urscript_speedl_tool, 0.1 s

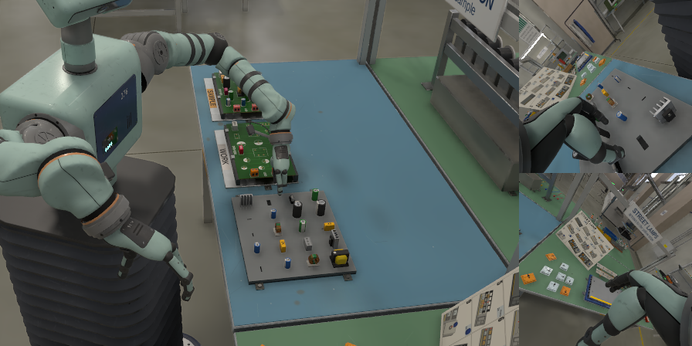R -122 618 562, 0 100 0, 96 0 -27, 81, tips 13 -10 103, 18 89 104, 3 90 105. L 90 972 1243, 0 100 -2, -19 2 98, 27, tips 12 -12 105, 13 -67 106, 5 -36 62. Base. Camera 1040, 2 60 80, 100 -4 0

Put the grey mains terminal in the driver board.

speedl(in_tool([-0.002, 0.004, 0.002, 0.00, 0.00, 0.00]), a=5) # right
rq_move(0) # right
set_thumb([0.000, 0.000, 0.000]) # right
set_index([0.000, 0.000, 0.000]) # right
set_middle([0.000, 0.000, 0.000]) # right
speedl(in_tool([-0.067, -0.267, 0.004, -0.03, 0.03, -0.01]), a=5) # left
rq_move(170) # left
set_thumb([0.000, 0.000, 0.000]) # left
set_index([0.000, 0.000, 0.000]) # left
set_middle([0.000, 0.000, 0.000]) # left
set_base([0.000, 0.000, 0.00])
